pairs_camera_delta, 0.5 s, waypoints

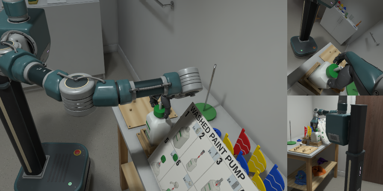R 62 52 941, -4 76 65, -51 -57 64, 58, tips 15 10 125, 24 83 126, 7 83 126, -10 40 66, -21 39 59. Base. Camera 816, 4 -77 -64

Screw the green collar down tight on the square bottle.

position x=+0 y=+1 z=-1 rotation rx=-0.7 ry=-0.5 rz=-0.4 grip=-1 thumb thumb_x=+0 thumb_y=+1 thumb_z=+0 index index_x=+0 index_y=-1 index_z=+0 middle middle_x=+0 middle_y=-1 middle_z=+0 ring ring_x=+0 ring_y=+0 ring_z=+0 little little_x=+0 little_y=+0 little_z=+0 | base forward=-1 left=+0 turn_left=+0.0
